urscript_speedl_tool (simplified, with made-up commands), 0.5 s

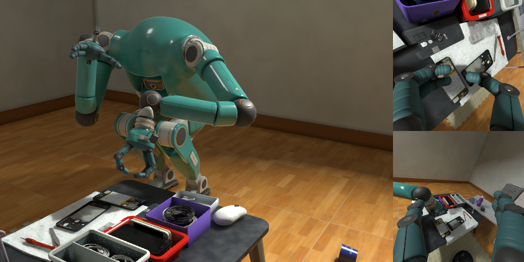R -321 200 1378, 32 12 -94, -88 -34 -34, 126, tips 0 -75 146, 12 74 147, -12 74 147. L -189 511 1156, -22 84 -50, -79 -46 -41, 23, tips 0 21 130, 12 -20 131, -12 -19 130. Camera 610, 0 30 95, 100 -1 0

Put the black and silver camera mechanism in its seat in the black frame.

right: speedl(in_tool([0.000, 0.000, 0.000, 0.00, 0.00, 0.00]), a=5)
right: rq_move(0)
right: set_thumb([0.000, 0.000, 0.000])
right: set_index([0.000, 0.000, 0.000])
right: set_middle([0.000, 0.000, 0.000])
left: speedl(in_tool([0.054, -0.014, 0.015, 0.29, 0.00, -0.61]), a=5)
left: rq_move(207)
left: set_thumb([0.000, 0.000, 0.000])
left: set_index([0.000, 0.000, 0.000])
left: set_middle([0.000, 0.000, 0.000])
